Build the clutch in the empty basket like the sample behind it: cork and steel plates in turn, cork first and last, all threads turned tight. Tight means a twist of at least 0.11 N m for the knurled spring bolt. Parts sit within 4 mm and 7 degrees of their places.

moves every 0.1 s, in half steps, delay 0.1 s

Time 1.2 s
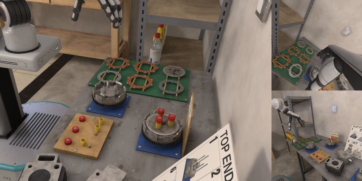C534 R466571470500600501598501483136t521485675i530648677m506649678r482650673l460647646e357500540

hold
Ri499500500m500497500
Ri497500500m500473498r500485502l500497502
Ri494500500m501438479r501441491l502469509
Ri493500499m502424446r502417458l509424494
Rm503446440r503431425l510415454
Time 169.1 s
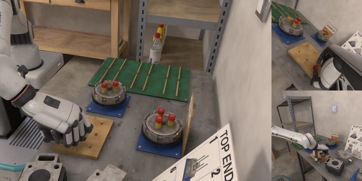C534 R455638380505600500600495504018t524539654i524594656m509562606r486557594l470555585e384559469

hold
hold
hold
Rt501505500i501495500
hold
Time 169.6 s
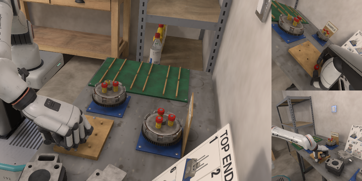C534 R455640380505600500600495504018t524539654i524594656m509562606r486557594l470555585e384560469

hold
Ri500495500
Rt500501500
Rt500502500i500495500
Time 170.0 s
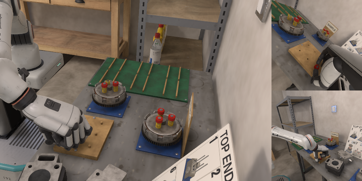C534 R455640380505600500600495504011t525543654i525589656m509562605r486557594l470555585e384560469

Rt500503500i501495500
Rt500504500i501495500
Rt500501500i500499499
Rt500502499i500498498m500500497r500500498l500500498
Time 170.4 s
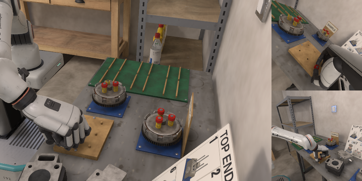C534 R455640380505600500600495504007t525545654i526585657m509562605r486557594l470555585e384559469

Rt501505498i501495497m500499495r500500496l501500496
Rr500500496
Rt501506498i501494498m500500495r500500496l501501496
Rm500500495r500500496l501501496
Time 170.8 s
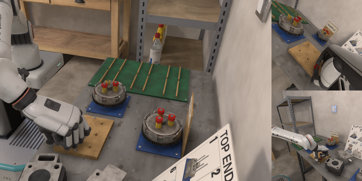C534 R455640380505600500600495504005t525546654i526584656m509561601r486557590l470555581e384560469

R499496503r500501496
R498494501m500500496r500501496l500501497
R498490501m500500496r500501496l500501497
R498488501
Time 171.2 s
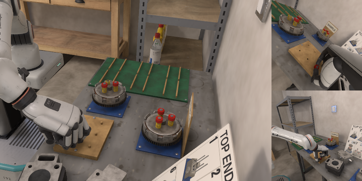C534 R455640380505600500600495504005t525546654i526584656m509561596r486558585l470557577e384559469

R499476503m500501496r499501497l500501497
R499460503
R501436506499498498500m500502498r499502498l500501498
R505412513
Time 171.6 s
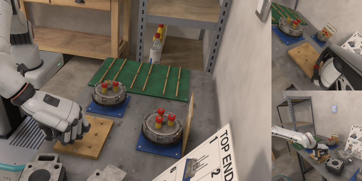C534 R455637380505600500600495504006t525546654i526584656m509562591r486558582l470558574e384559470

R513402532500496500500
R523414558501492502500m500501499r500502499l500501499
R533438582501490502500
R539460597500488500500
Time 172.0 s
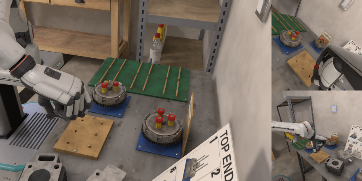C534 R457619385505600499600495506006t525546654i526584656m509563590r486560580l469559573e384552476

R541476605502486499500
R541484605503486501500
R541484605501486502500
R542484607501486502500
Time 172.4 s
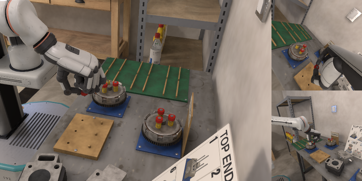C534 R465611405505600500599495515007t525546654i526584656m509564589r486561580l469560572e384542489

R542486607502486499500
R542492607502486499500
R537504594503488501500
R531520579503490501500
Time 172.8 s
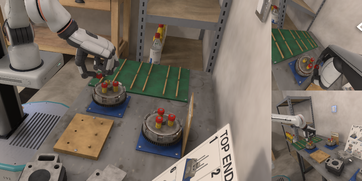C534 R475608431505600500596496526007t525546654i526584656m509564589r486561580l469560572e383535502

R518530550502494499500
R507528526
R502520508
R501512502
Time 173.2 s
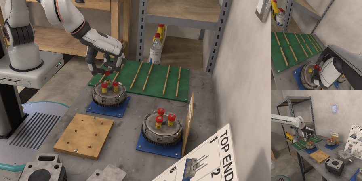C534 R479613443504600501595496531007t525546654i526584656m509564589r486561580l469560572e384533507

hold
hold
hold
hold
hold
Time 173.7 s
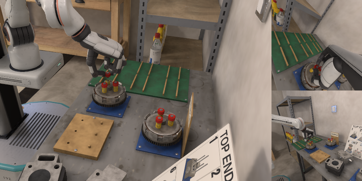C534 R480616443505600501595495531007t525546654i526584656m509564589r486561580l469560572e384533506

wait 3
R498502501
R498506501
R498508501
R498508501
R498508501
